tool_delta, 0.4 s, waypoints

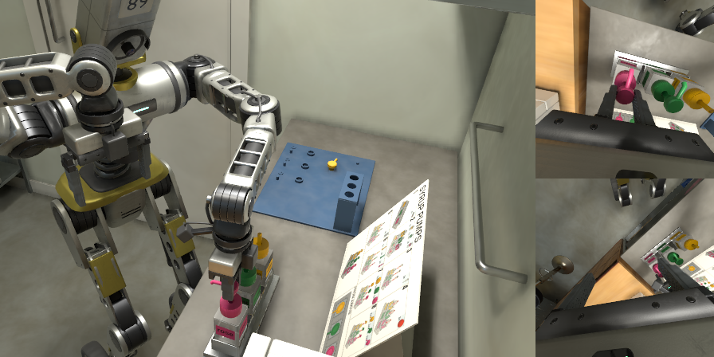R -238 515 650, 0 100 0, 75 0 67, 110. L -34 727 614, 0 100 -1, 30 1 96, 28. Base. Camera 920, 3 60 80, 100 -5 0

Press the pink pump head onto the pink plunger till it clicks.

R499500500500500500500 L500501521499500500490 B500500500
